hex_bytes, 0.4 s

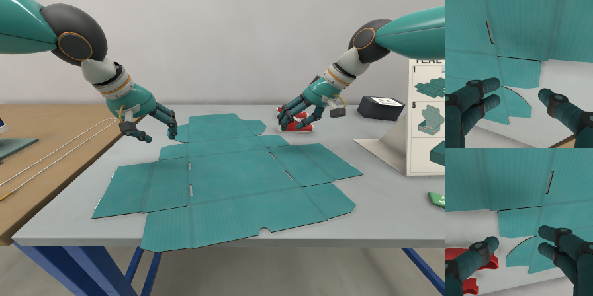R 209 198 458, -33 88 35, -92 -23 -30, 47, tips 0 -33 146, 12 31 147, -12 31 147. L -164 195 382, 17 88 45, -97 24 -10, 45, tips 0 32 145, 12 -30 146, -12 -30 147. Base. Head 0 32. Camera 1059, 0 52 85, 100 0 0

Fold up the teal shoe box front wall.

8117CC894800800800A0B800800800800800800800800800811837892800800800A27800800800800800800800800800800800800800800
